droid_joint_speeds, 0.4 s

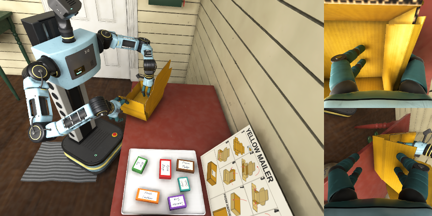R joints 35 36 -26 112 88 -93 -44, 426 -81 888, -6 69 -72, -7 72 69, 79, tips 18 -48 131, 19 47 131, -19 48 131, -19 -48 131. L joints 62 56 -67 116 74 -98 -29, 421 222 799, 0 5 -100, -10 99 5, 55, tips 19 36 131, 19 -35 131, -19 -38 131, -19 36 131. Torso joints 582. Base. Camera 898 -618 1594, -29 66 -69, 88 47 8

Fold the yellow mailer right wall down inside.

[0.22, -0.33, -0.31, -0.19, -0.25, 0.06, 0.15, 0.71, 0.000, 0.053, -0.004, 0.000, -0.078, -0.009, 0.000, -0.081, -0.010, 0.000, 0.079, -0.011, 0.00, 0.00, 0.00, 0.00, 0.00, 0.00, 0.00, 0.46, 0.000, 0.000, 0.000, 0.000, 0.000, 0.000, 0.000, 0.002, 0.002, 0.000, 0.000, 0.000, 0.000, 0.000, 0.000, 0.000]
